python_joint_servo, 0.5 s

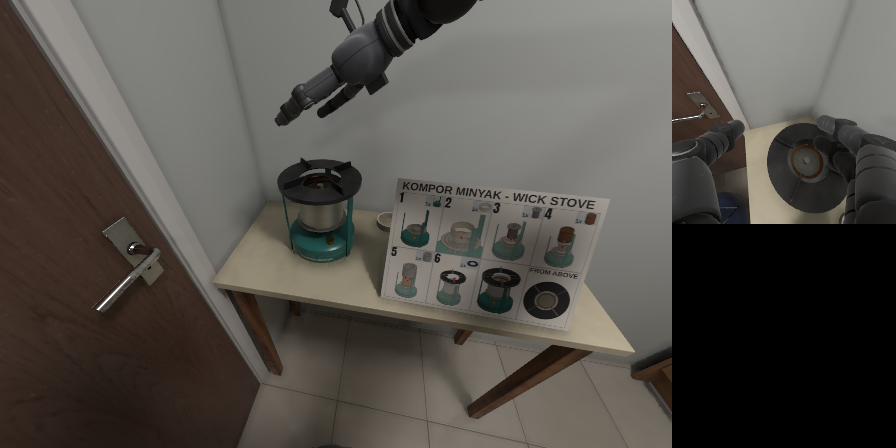R joints 148 35 -119 126 -16 14 -136, 608 126 415, 25 75 -60, 94 -35 -4, 94, tips 0 -64 177, 15 52 178, -15 52 178. Torso joints 510. Base. Head 8 40. Camera 139 7 535, 76 10 -65, 13 -99 0
arm.servo_j([2.584, 0.605, -2.085, 2.195, -0.283, 0.242, -2.370])
arm.gripper.move(0.094)
arm.move_thumb(0.000, -0.064, 0.177)
arm.move_index(0.015, 0.052, 0.178)
arm.move_middle(-0.015, 0.052, 0.178)
torso.move(0.510)
base.move(0.000, 0.000, 0.000)
head.move(0.134, 0.700)

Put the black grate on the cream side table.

arm.servo_j([2.626, 0.462, -2.050, 2.094, -0.559, 0.478, -2.205])
arm.gripper.move(0.054)
arm.move_thumb(0.000, -0.045, 0.177)
arm.move_index(0.015, 0.030, 0.178)
arm.move_middle(-0.015, 0.030, 0.178)
